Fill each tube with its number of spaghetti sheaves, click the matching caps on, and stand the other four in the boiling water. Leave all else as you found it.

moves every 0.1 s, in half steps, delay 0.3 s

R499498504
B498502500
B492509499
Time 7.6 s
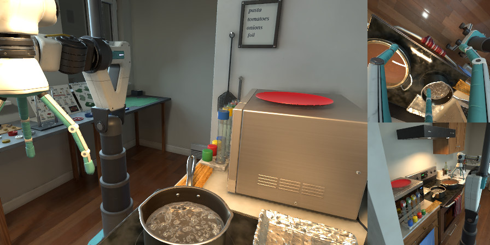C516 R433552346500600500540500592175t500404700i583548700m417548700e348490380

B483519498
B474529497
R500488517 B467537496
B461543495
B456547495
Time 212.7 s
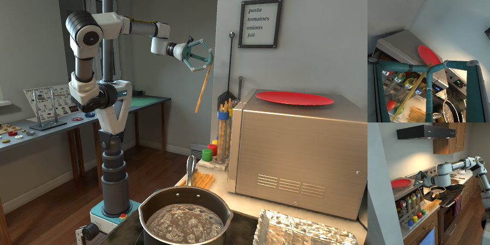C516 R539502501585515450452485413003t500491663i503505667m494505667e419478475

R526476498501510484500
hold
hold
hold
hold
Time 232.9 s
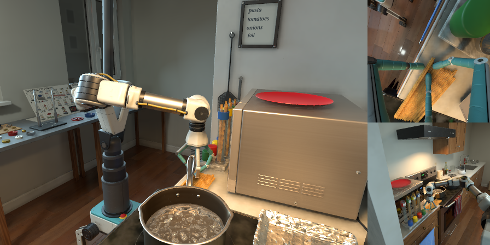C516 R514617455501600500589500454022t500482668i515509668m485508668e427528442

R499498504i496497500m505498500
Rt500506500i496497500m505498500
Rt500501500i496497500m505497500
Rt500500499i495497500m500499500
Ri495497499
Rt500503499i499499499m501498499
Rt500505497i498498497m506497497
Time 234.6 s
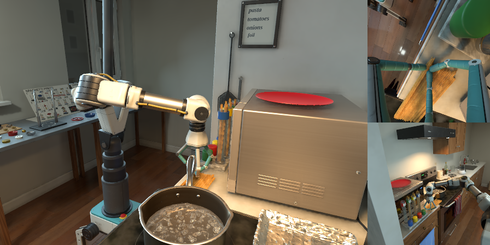C516 R514617455501600500589500454006t500488667i506506666m494506666e427528442

Rt500509496i490491491m510491491
Rm511490491
Rt500510496i488490490m512490490
hold
hold
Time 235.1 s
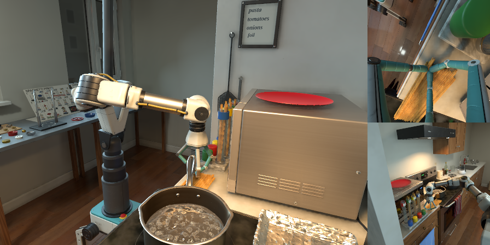C516 R514617455500600500589500454003t500491664i505506667m496506667e427528442

R499494502
R499492502
R499488504
R499484502
R505474497
R509464492
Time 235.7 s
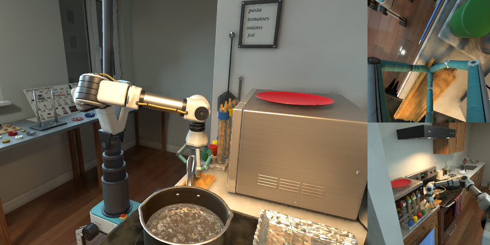C516 R514617455501600500589500454003t500491664i505506667m496506667e427528442

R509468492
hold
R502492501
hold
hold
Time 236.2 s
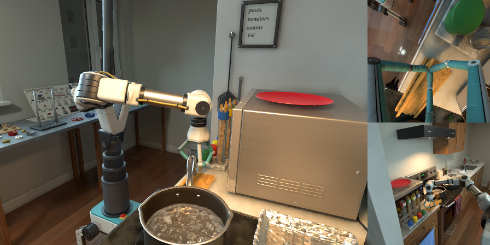C516 R516612454501600500589500454003t500491664i505506667m496506667e427527443

hold
R503482497
R509464490
R512438487499504497500e503478509
R509420492500508492500e490468505
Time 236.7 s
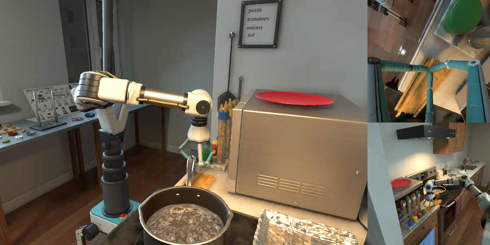C516 R516611453500600500589500454003t500491664i505506667m496506667e427527443

R493402510502516482500
R473390532505524470500
R458384554506530460500
R451384569508534454500
R449386583511536451500
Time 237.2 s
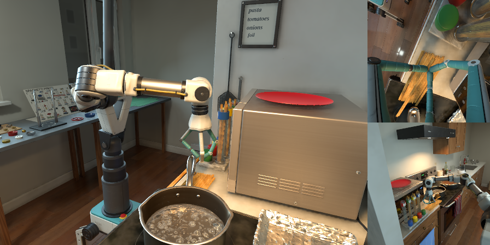C516 R517596453509600501585493447003t500491664i505506667m496506667e421520442

R449388589511538451500e378484481
R451390596511538451500e390484489
R456394601511538451500e406480498
R460398607511538451500e425476506
R468400609511538451500
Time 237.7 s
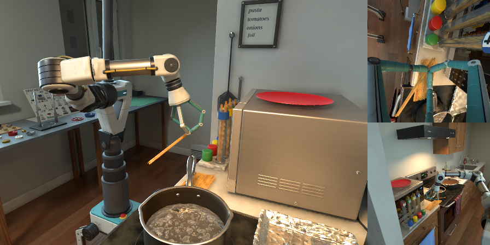C516 R509573468542591500562472427003t500491664i505506667m496506667e396515437

R479400609511538451500
R491400608511536451500
R508398603511536451500
R524396598511538451500e540428546
R543394583511538451500e557422558
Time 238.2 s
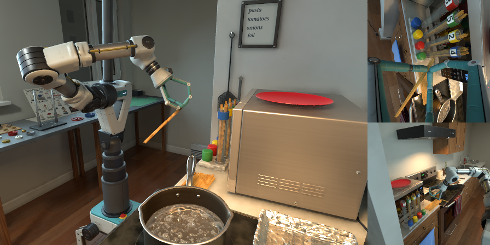C516 R505551489570571491529461412003t500491664i505506667m496506667e386506440

R560394569511538451500e577430562
R576396553511538451500e585440564
R584396539510538449500e589446570
R593398523510538449500e587450575
R599400512510538449500
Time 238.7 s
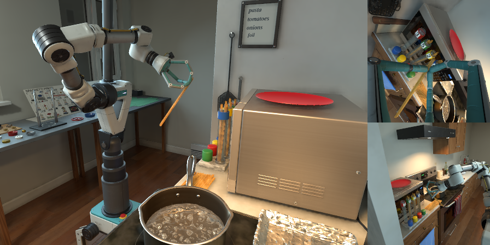C516 R515528503585546475491465407003t500491664i505506667m496506667e399490453

R599402504510538449500
R602406496509538450500
R600414489509536452500
R595424484507534456500
R581440483506528462500
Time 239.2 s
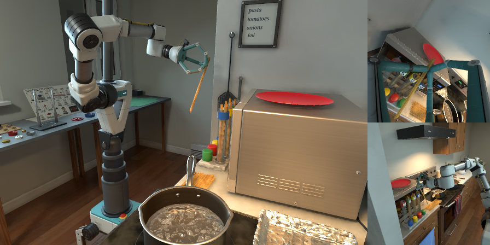C516 R535507504587519454457481412003t500491664i505506667m496506667e417481470

R561454486503522470500
R536472492
hold
hold
R499498502499500497500
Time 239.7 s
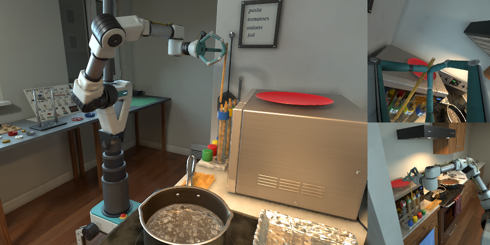C516 R551494500578501438438498422003t500491664i505506667m496506667e431480482

hold
hold
R499498504
R503496499502500501500e500500500
R511496493504500499500
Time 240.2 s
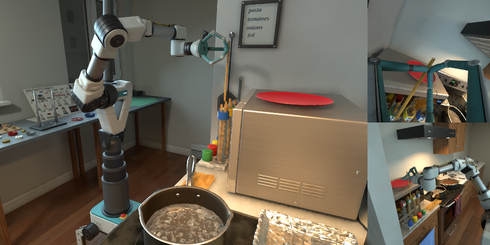C516 R552493499578499438438499422003t500491664i505506667m496506667e432480483

R523496488507502498500
R531498487
R534500485
R531504487
R521510492
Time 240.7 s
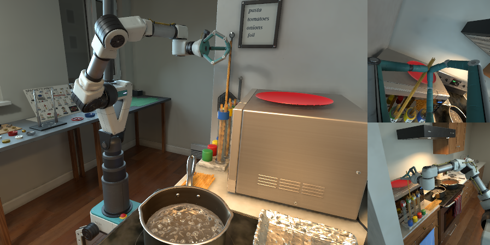C516 R554493497578500437437501422003t500491664i505506667m496506667e433481483

R511522497500498500500
R501538503
R494554506
R492570506
R494586506
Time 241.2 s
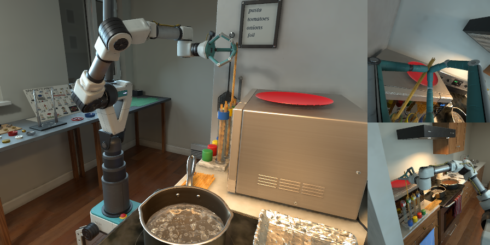C516 R559496495578501437437502422003t500491664i505506667m496506667e436483482

R496602505e529526494
R496612505
R496614505
R497614503
R499610502
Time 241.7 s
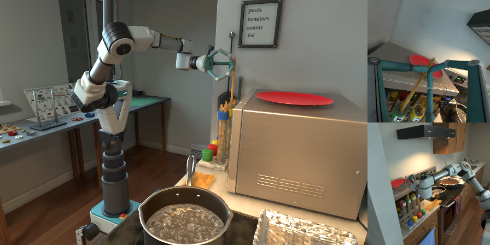C516 R558514495578501438438502422003t500491664i505506667m496506667e440488481

R499600504
R498582506496502499500
R498554506491502495500
R499532504491500495500
R501514504493500496500
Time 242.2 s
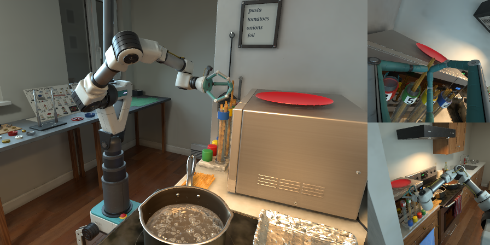C516 R558536496578500437437502422003t500491664i505506667m496506667e448496481

hold
hold
hold
R497496503t500507500i491491495m509491495
R494494506t500495516i504499513m496499513
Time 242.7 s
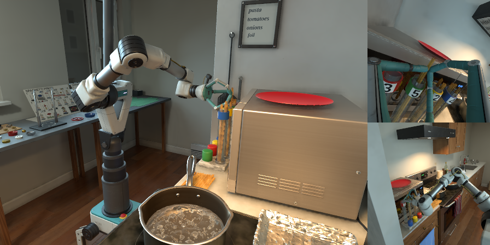C516 R558540496578496437437500422003t500492664i504506667m496506667e451498483

R486490512t500473531i522509526m479509526
R478488518t500468529i528513524m472513525
R463488526499498504500t500477515i525514516m474513516e484480503
R446490533498494508500t500491505m486507507e473472498
R431496527496486520500m495503502
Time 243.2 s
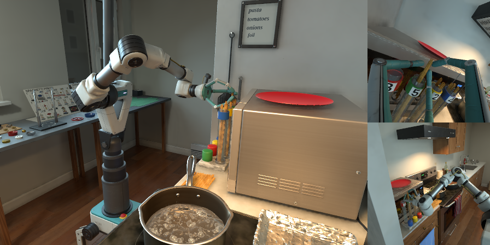C516 R556540497578496437437500422048t500465695i525514693m476515693e451497483

R422508509495478530500
R419522485493472542500
R420532467491466548500
R424538453490464551500
R431542445490462553500e347506392
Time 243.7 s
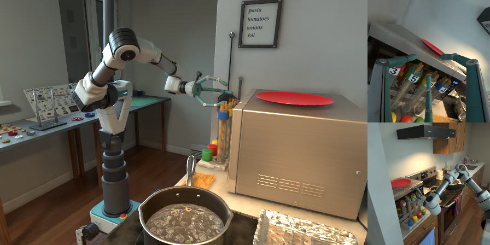C516 R544541500584506446446489416074t500456700i537522700m463522699e440490476

R437542441490462553500
R442542438491462556500
R447540433492462554500e363562407
R454540431492462554500e384588407
R463540425492462554500e407602414
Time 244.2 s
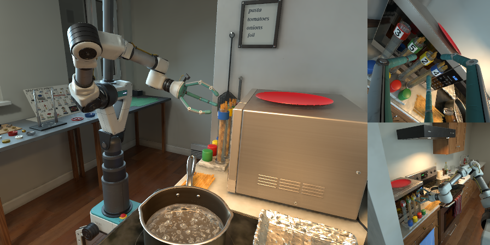C516 R530552490588534466477468408074t500456700i537522700m463522699e410491455

R468540423492462554500e430592434
R474540421490460553500e455574455
R483542421490460553500e480556469
R491546422490460553500e507542479
R499550422490460553500e533530489
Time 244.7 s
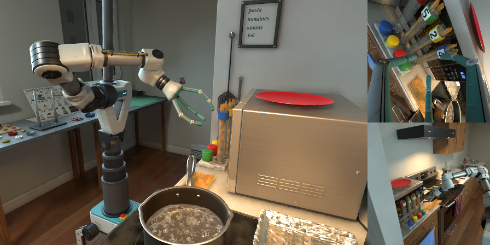C516 R521562475575564484515461409074t500456700i537522700m463522699e392507440

R508554427490462553500
R515558431490462553500
R522564438490462553500
R526570443490460553500
R529576453490462553500
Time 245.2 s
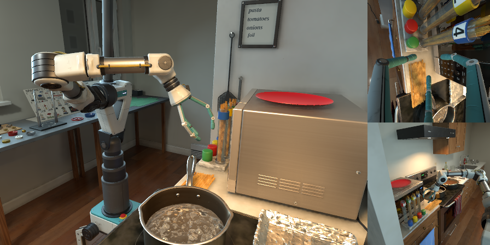C516 R520575460548587496552468421074t500456700i537522700m463522699e399513438

R531580461490462553500
R530584472488462551500
R527584479489464549500e635552551
R521574488491468543500
R514560494491476535500
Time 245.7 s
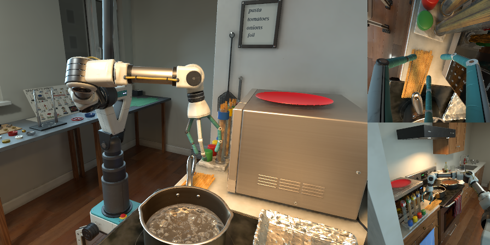C516 R524591449513599498580489441074t500456700i537522700m463522699e425517445

R507538498493484521500
hold
hold
R497498503500500500500
R499498504
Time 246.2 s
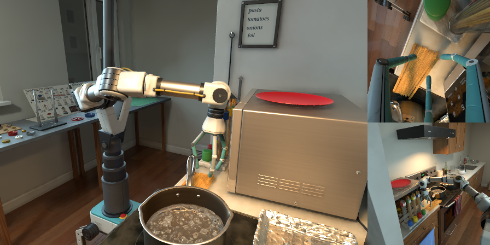C516 R525603447491599494589505455074t500456700i537522700m463522699e442524453

hold
hold
R498508499
R499520497
R497530495
R497530497
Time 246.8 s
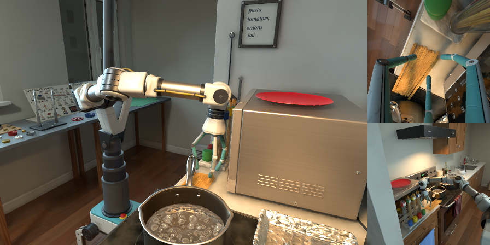C516 R525604447491599494589505455074t500456700i537522700m463522699e442525453

R493520502
R487512507
R482504511
R477500512
R477498512
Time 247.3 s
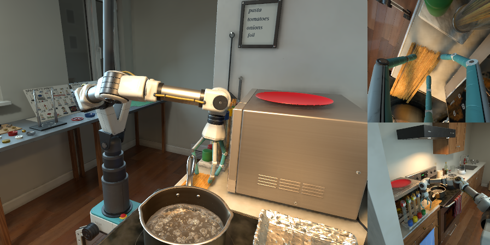C516 R525609446491599494589506455074t500456700i537522700m463522699e442527452

R477496512
R487492508
R494486506
R501480503
R506476500
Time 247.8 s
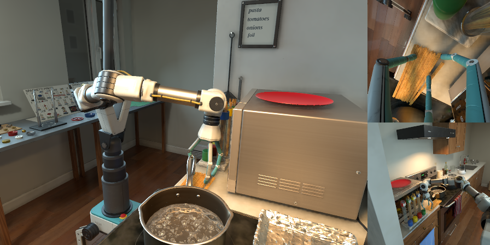C516 R521610448491599494589505455074t500456700i537522700m463522699e438526449

R506480500
hold
hold
hold
R497506503
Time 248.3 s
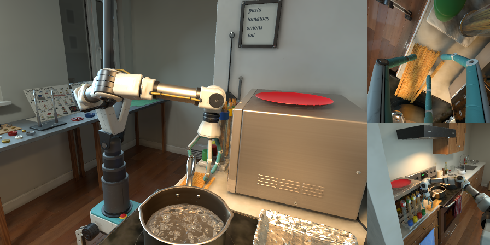C516 R521606447491599494589505455074t500456700i537522700m463522699e438525450

R495512503
R492518504
R488516505
R485510508
R485502508
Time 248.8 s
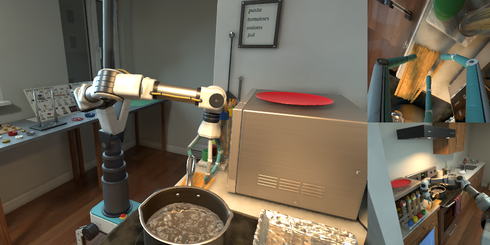C516 R521608447491599494589505455074t500456700i537522700m463522699e438526450

R492492506
R501486503
R509480499499500502500
R511478497
R509482499
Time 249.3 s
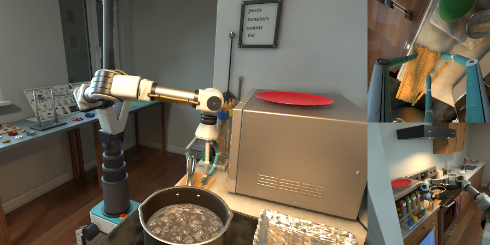C516 R519609448491599494589505455074t500456700i537522700m463522699e437526449

hold
hold
hold
hold
R504502501499500497500t500506487i495497487m506497485
